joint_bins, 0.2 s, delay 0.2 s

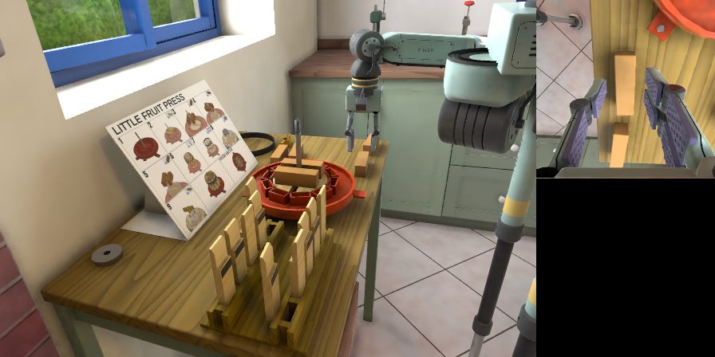R joints 113 94 -75 136 -76 97 -69, 457 -226 867, 0 2 -100, 100 5 0, 44. Torso joints 606. Base. Camera 329 721 1259, 35 -82 -46, -93 -36 -7

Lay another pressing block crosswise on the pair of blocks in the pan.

129 124 119 131 119 125 128 94 128 128 128 128
